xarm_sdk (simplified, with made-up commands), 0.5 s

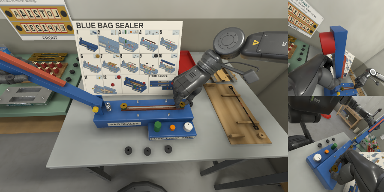R 420 -165 85, -1 -1 -100, -32 95 0, 9, tips 15 30 124, 16 63 126, 6 45 63, -10 43 56, -22 42 51. L 432 269 243, -3 -99 -17, -100 3 0, 16, tips 15 -25 124, 15 -66 126, 6 -45 62, -10 -43 55, -22 -41 51. Base. Head -4 40. Camera 166 -4 447, 64 -6 -77, -7 -100 1
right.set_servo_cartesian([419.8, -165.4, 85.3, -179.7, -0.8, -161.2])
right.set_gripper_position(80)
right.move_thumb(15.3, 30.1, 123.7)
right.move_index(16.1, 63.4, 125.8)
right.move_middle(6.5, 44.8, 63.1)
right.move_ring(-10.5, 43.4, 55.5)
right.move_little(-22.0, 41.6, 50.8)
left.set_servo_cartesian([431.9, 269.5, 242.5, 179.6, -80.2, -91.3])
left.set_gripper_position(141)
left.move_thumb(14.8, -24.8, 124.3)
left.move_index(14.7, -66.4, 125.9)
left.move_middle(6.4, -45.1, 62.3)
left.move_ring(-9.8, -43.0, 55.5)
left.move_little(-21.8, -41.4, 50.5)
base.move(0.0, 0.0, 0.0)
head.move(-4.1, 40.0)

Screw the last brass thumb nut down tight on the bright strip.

right.set_servo_cartesian([419.8, -165.5, 86.5, -180.1, 0.0, -195.6])
right.set_gripper_position(0)
right.move_thumb(16.9, 40.1, 121.2)
right.move_index(17.1, 50.6, 121.8)
right.move_middle(6.5, 44.4, 63.3)
right.move_ring(-10.7, 43.7, 55.3)
right.move_little(-21.6, 41.5, 50.8)
left.set_servo_cartesian([431.5, 269.3, 243.3, 179.2, -80.2, -91.0])
left.set_gripper_position(10)
left.move_thumb(17.5, -39.7, 120.5)
left.move_index(16.8, -50.8, 121.6)
left.move_middle(6.4, -45.2, 62.3)
left.move_ring(-9.9, -43.2, 55.1)
left.move_little(-21.4, -41.4, 50.6)
base.move(0.1, -0.1, 0.0)
